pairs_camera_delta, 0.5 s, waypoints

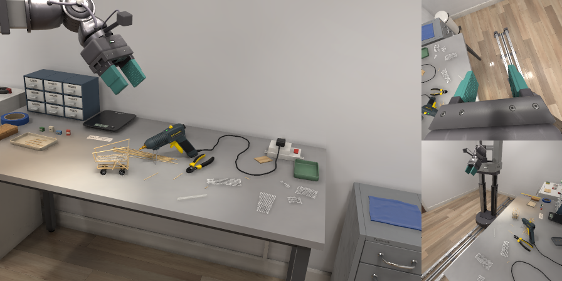R -180 -128 888, 59 81 5, -40 34 -85, 60. Base. Camera 694, 7 -92 -39

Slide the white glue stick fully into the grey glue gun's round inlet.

position x=+2 y=+1 z=+0 rotation rx=+0.1 ry=-0.1 rz=+0.2 | base forward=+131 left=-20 turn_left=+15.9
